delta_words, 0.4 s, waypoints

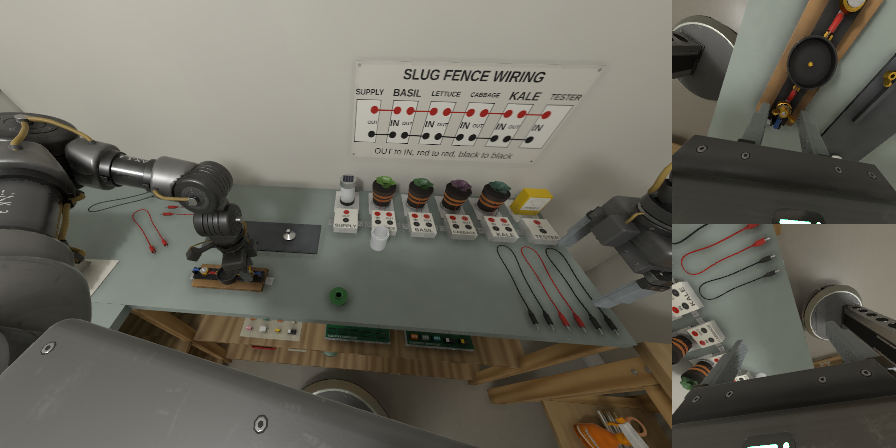R 436 345 202, 0 100 0, -18 0 -98, 110. L -246 556 320, 0 100 0, -21 0 98, 40. Base. Camera 616, 0 75 66, 100 0 0

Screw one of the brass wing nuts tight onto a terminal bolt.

R right 0 L right 0 cw 37 close 37 B500500500
